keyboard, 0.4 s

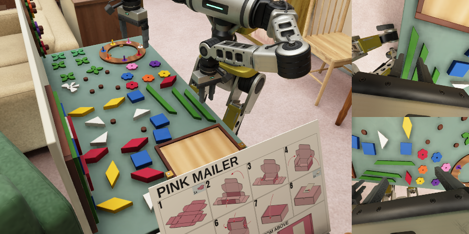R -154 480 1006, 0 100 0, -74 0 67, 110. L 119 653 870, 0 100 0, -89 0 -45, 31. Base. Camera 731, 0 65 76, 100 0 0

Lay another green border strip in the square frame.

L> d1 f9 s2 q1
